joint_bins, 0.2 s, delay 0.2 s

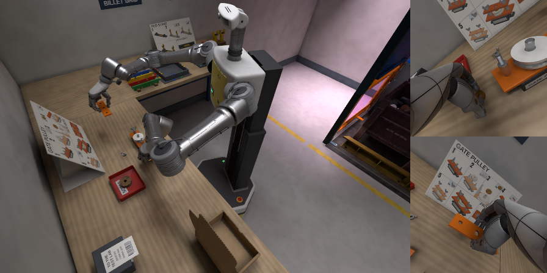R joints 59 46 -48 104 51 -76 42, 722 -144 192, 0 1 -100, 93 36 0, 32, tips 14 24 134, 25 72 135, 7 73 135, -12 46 60. L joints 71 43 -86 115 -141 91 -65, 526 115 8, 0 0 -100, -92 -38 0, 10, tips 17 -32 122, 18 -69 124, 7 -47 80, -11 -43 71. Torso joints 758. Base. Camera 461 879 938, -22 -66 -72, -96 27 4

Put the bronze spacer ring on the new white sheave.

128 128 128 128 128 128 128 42 128 128 128 128 128 128 128 128 128 128 128 128 129 129 129 129 130 129 128 0 128 126 128 128 129 127 128 128 126 128 128 127 128 128 128 128
